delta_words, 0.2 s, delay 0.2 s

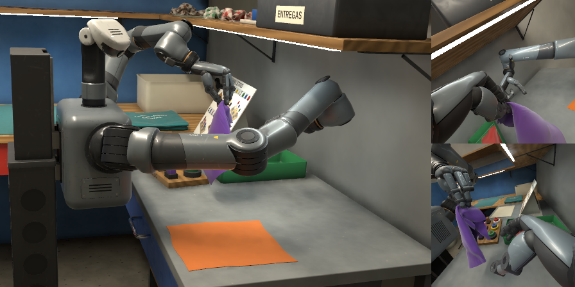R 165 360 1535, -76 64 -13, -22 -7 97, 60, tips 16 8 124, 27 85 125, 6 85 125, -13 40 67. L 39 259 1559, 37 92 -11, -92 38 7, 0, tips 17 -36 124, 24 -50 125, 6 -46 124, -14 -43 56. Base. Camera 549, 1 24 97, 100 -5 0

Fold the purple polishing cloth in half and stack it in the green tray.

R left 7 up 1 away 2 ccw 2t500500500i500501500m500500500r500501500 L left 2 near 1 cw 4 open 1t504467484i498519491m500515490r500500500 B500500500
